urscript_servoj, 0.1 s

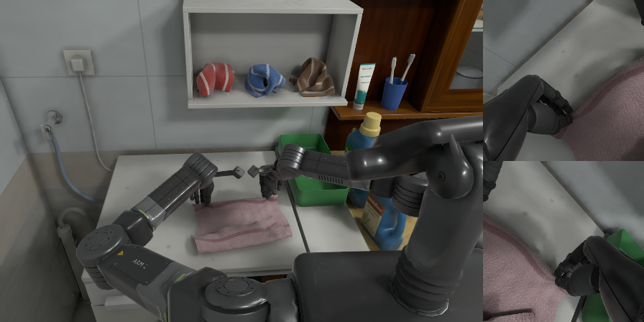R joints 85 -1 -93 59 56 -59 54, 611 97 46, 0 0 -100, 96 27 0, 0, tips 13 39 125, 21 50 126, 3 50 126, -12 47 122, -28 49 110. L joints 64 49 -63 91 47 -67 43, 587 285 43, 0 0 -100, -100 -4 0, 0, tips 15 -39 125, 22 -53 126, 4 -51 126, -12 -47 122, -27 -49 110. Torso joints 292. Base. Camera -252 249 786, 81 -6 -58, -6 -100 3
servoj([1.4795, -0.0142, -1.6231, 1.0275, 0.9712, -1.0273, 0.9461]) # right
rq_move(255) # right
set_thumb([0.013, 0.039, 0.125]) # right
set_index([0.021, 0.050, 0.126]) # right
set_middle([0.003, 0.050, 0.126]) # right
set_ring([-0.012, 0.047, 0.122]) # right
set_little([-0.028, 0.049, 0.110]) # right
servoj([1.1170, 0.8539, -1.1021, 1.5858, 0.8233, -1.1674, 0.7571]) # left
rq_move(255) # left
set_thumb([0.015, -0.039, 0.125]) # left
set_index([0.022, -0.053, 0.126]) # left
set_middle([0.004, -0.051, 0.126]) # left
set_ring([-0.012, -0.047, 0.122]) # left
set_little([-0.027, -0.049, 0.110]) # left
set_torso([0.292])
set_base([0.000, 0.000, 0.0000])

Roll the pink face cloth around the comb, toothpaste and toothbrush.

servoj([1.5051, 0.0289, -1.6179, 1.1394, 0.9377, -1.0672, 1.0101]) # right
set_thumb([0.018, 0.063, 0.115]) # right
set_index([0.020, 0.038, 0.120]) # right
set_middle([0.004, 0.043, 0.122]) # right
set_little([-0.028, 0.050, 0.109]) # right
servoj([1.1230, 0.8878, -1.0875, 1.6677, 0.8118, -1.2012, 0.7920]) # left
set_thumb([0.018, -0.063, 0.115]) # left
set_index([0.019, -0.040, 0.121]) # left
set_middle([0.005, -0.044, 0.122]) # left
set_base([0.000, 0.000, 0.0002])
